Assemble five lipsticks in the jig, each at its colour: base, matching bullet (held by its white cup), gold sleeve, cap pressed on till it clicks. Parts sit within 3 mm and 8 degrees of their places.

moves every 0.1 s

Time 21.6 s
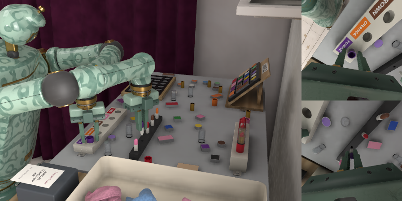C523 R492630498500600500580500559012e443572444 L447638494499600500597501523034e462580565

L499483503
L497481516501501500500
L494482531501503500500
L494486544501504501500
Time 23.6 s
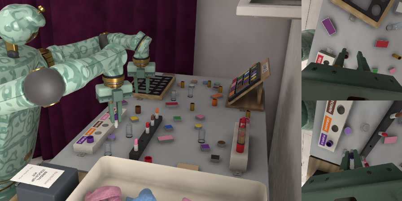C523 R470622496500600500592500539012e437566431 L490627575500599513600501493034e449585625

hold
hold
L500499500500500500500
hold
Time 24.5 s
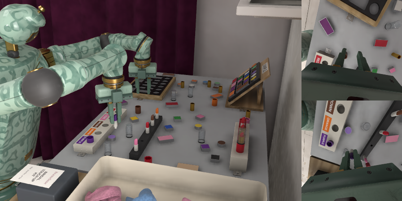C523 R470622495500600500593500536012e435567431 L492627574501599513600500491034e451585625

B502529461
B502536451
B503543443
B504548435
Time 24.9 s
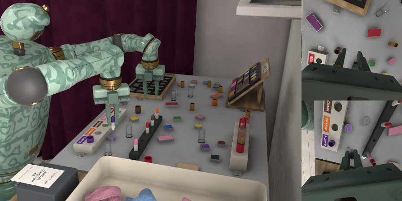C523 R468622492500600500598500522012e425567434 L501627567503599513597500477034e468585623

B504552429
B505555426
B505556424
B505556424
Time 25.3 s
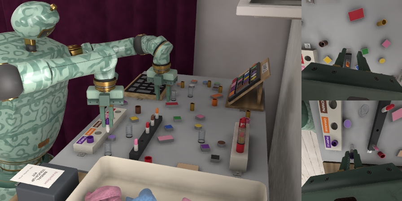C523 R464622488500600500600500499012e408567441 L513627553506599512589500455034e494585615

B505554427
L499499500 B504552430
B504548435
B503544440
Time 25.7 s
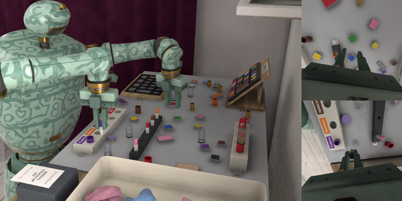C523 R460622485500600500598500478012e395567451 L522627538508599511578500437034e516585603

B502538449
B502530460
B501522471
B500513482
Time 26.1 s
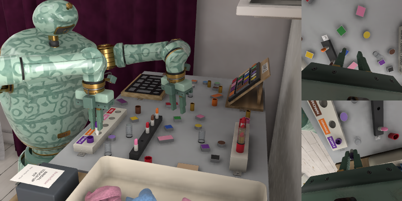C523 R457622484500600500594500465012e388567458 L525627528509599509569500427034e528585593

B500505492
hold
hold
hold
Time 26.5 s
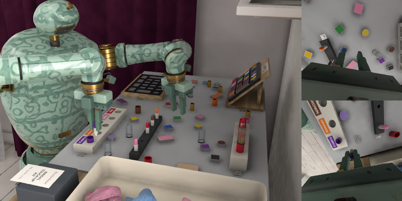C523 R456622483500600500593500464012e387567459 L525627527510599509568500426034e529585592

R498496503500501500500 L505495503
R496493506500502500500 L512492505500501499500
R490496515500505500500 L524493510501502499500
R485503523500508500500 L536497514501503499500
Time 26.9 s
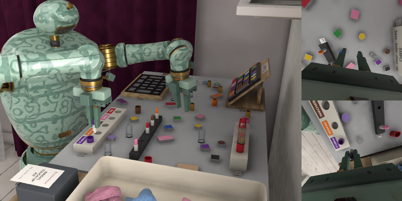C523 R454621487500600500592500460012e387566459 L531625529510599510567500425034e529585594

R485510524500508500500 L544500517501504498500
R487515520500507500500 L546502518502505498500
R492513512500505500500 L546503518502505498500
R497510504 L547503518501505498500
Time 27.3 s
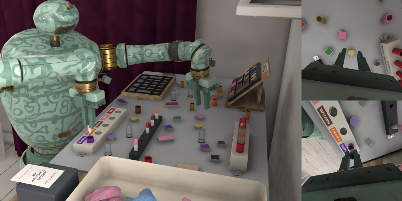C523 R449626495500600500587500451012e386569458 L551626536513599511561501421034e530589599

R500505501 L546503518501505497500
L547503518502505497500
L546503518502505497500
L547503518501505497500
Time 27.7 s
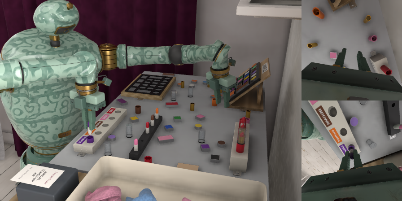C523 R449628495500600500587500450012e386570458 L572628544516598512555501417034e530593599

L547503517501505497500
L546504517501505497500
L543506516501505497500
L537509514501504497500
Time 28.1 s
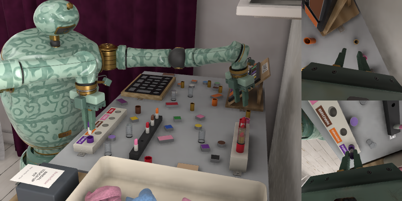C523 R449628495500600500587500450012e386570458 L592630552519597511549500413034e530595592

L524510509
L511508503501501498500
L504505500
hold
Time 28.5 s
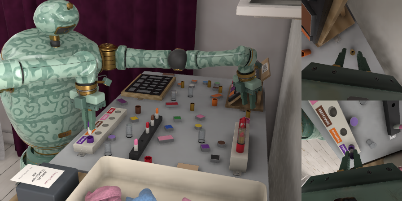C523 R449628495500600500587500451012e386570458 L599634554521597512548501412034e529595588

hold
hold
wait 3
R498500501 L499502499
R498502501 L499505497
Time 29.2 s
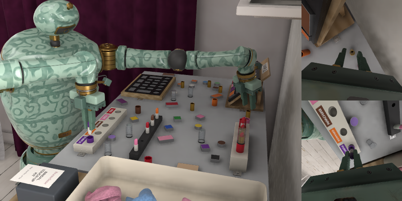C523 R449628495500600500587500451012e386570457 L599635554522597512548500412034e529595588

R498504500 L499508497
R499506500 L499511498
R499506500 L499511500
R499506501 L500509500
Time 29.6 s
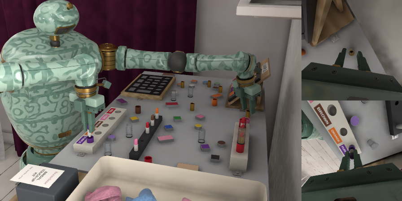C523 R448630495500600500587500450012e386571457 L599640553522597512548501412034e529597588

R499505501 L499505500
R500505500 L499502500499500500477
R500504500
R499503501
